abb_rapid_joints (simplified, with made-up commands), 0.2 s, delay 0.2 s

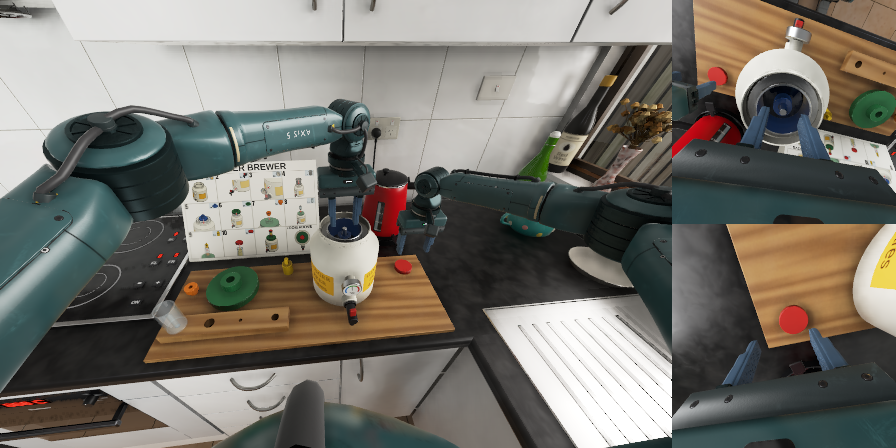R joints 89 42 -101 74 92 -78 32, 555 -281 89, 1 0 -100, 1 100 0, 69. L joints 105 -7 -102 52 -70 88 -120, 521 -74 233, 0 0 -100, -4 100 0, 41. Torso joints 493. Base. Camera 115 -10 535, 79 -9 -61, -11 -99 0
T_ROB_R: MoveAbsJ [88.6,41.6,-101.3,73.8,92.3,-77.7,32.4], v10, fine, tool0;
T_ROB_R: g_MoveTo 68.6;
T_ROB_L: MoveAbsJ [105.1,-7.5,-102.4,52.3,-69.5,88.5,-120.1], v10, fine, tool0;
T_ROB_L: g_MoveTo 40.8;
Set_torso [493.2];
Set_base [0.0,0.0,0.0];

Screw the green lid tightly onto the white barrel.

T_ROB_R: MoveAbsJ [88.7,41.6,-101.3,73.8,92.3,-77.7,32.4], v10, fine, tool0;
T_ROB_L: MoveAbsJ [108.7,0.1,-104.9,60.6,-66.4,87.2,-82.7], v200, fine, tool0;
T_ROB_L: g_MoveTo 67.9;
Set_base [0.2,0.0,0.0];
